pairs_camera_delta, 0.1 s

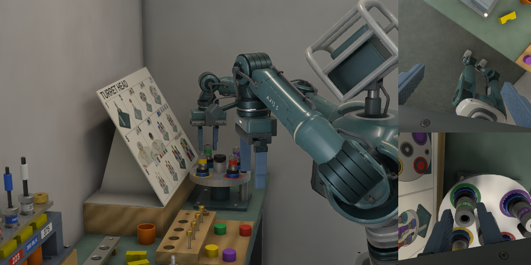R 27 45 2073, -1 97 24, 99 -3 16, 34. L 106 81 1287, 1 97 23, -16 -22 96, 110. Base. Camera 1670, -1 -97 -23

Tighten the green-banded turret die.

R: position x=+0 y=+0 z=+0 rotation rx=+0.0 ry=-30.2 rz=-7.6 | L: position x=+0 y=+0 z=+0
